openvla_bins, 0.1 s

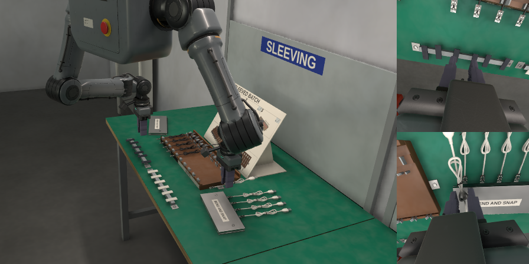R 104 181 1408, -2 91 42, 41 39 -83, 20. L -247 -4 1715, -4 91 41, 42 39 -82, 26. Base. Camera 809, 4 -91 -41

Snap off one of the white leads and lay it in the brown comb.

118 122 141 128 128 128 1 128 128 128 128 128 128 71 128 128 128
